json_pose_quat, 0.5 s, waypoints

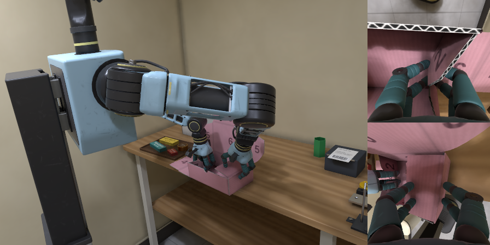R 510 -18 886, 14 49 -86, 28 -85 -44, 54, tips 19 -35 131, 19 35 131, -19 35 131, -19 -35 131. L 488 163 818, 11 2 -99, -22 97 0, 0, tips 17 9 129, 19 -4 129, -19 -2 129, -19 12 130. Base. Camera -122 -810 1410, 45 84 -31, 86 -50 -10
{"right": {"position": [0.510, -0.018, 0.886], "rotation": [0.241, -0.957, -0.122, -0.103], "gripper": 0.054, "thumb": [0.019, -0.035, 0.131], "index": [0.019, 0.035, 0.131], "middle": [-0.019, 0.035, 0.131], "ring": [-0.019, -0.035, 0.131]}, "left": {"position": [0.488, 0.163, 0.818], "rotation": [0.058, -0.112, 0.992, 0.006], "gripper": 0.000, "thumb": [0.017, 0.009, 0.129], "index": [0.019, -0.004, 0.129], "middle": [-0.019, -0.002, 0.129], "ring": [-0.019, 0.012, 0.130]}, "base": [0.000, 0.000, 0.000]}

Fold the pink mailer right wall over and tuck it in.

{"right": {"position": [0.507, -0.010, 0.859], "rotation": [0.061, -0.985, -0.101, -0.122], "ring": [-0.019, -0.038, 0.131]}, "left": {"position": [0.485, 0.164, 0.804], "rotation": [0.052, -0.107, 0.993, 0.008], "thumb": [0.019, -0.012, 0.119], "index": [0.019, 0.024, 0.111], "middle": [-0.019, 0.024, 0.111], "ring": [-0.019, -0.016, 0.113]}}
